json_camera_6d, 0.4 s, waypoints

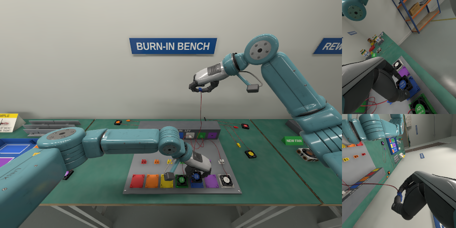R 115 -92 467, -6 33 94, -100 -6 -4, 1, tips 18 35 106, 19 56 108, 7 45 63. L 106 244 452, 4 80 60, -100 2 3, 24, tips 15 -17 124, 15 -67 126, 7 -45 62. Base. Head 0 37. Camera 517, 0 -80 -60
{"right": {"position": [0.115, -0.092, 0.467], "rotation": [-0.046, 0.941, -0.336, -0.997, -0.063, -0.040], "gripper": 0.001, "thumb": [0.018, 0.035, 0.106], "index": [0.019, 0.056, 0.108], "middle": [0.007, 0.045, 0.063]}, "left": {"position": [0.106, 0.244, 0.452], "rotation": [-0.015, 0.601, -0.799, -0.999, 0.021, 0.035], "gripper": 0.024, "thumb": [0.015, -0.017, 0.124], "index": [0.015, -0.067, 0.126], "middle": [0.007, -0.045, 0.062]}, "base": [0.000, 0.000, 0.000], "head": [0.002, 0.643]}

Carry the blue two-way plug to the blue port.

{"right": {"position": [0.117, -0.099, 0.467], "rotation": [-0.046, 0.952, -0.302, -0.997, -0.062, -0.042], "gripper": 0.000, "thumb": [0.019, 0.042, 0.103], "index": [0.021, 0.048, 0.104], "middle": [0.007, 0.045, 0.063]}, "left": {"position": [0.106, 0.252, 0.458], "rotation": [-0.002, 0.600, -0.800, -0.999, 0.028, 0.024], "gripper": 0.009, "thumb": [0.016, -0.029, 0.123], "index": [0.016, -0.055, 0.122], "middle": [0.007, -0.045, 0.062]}, "base": [0.000, 0.000, 0.000], "head": [0.002, 0.643]}
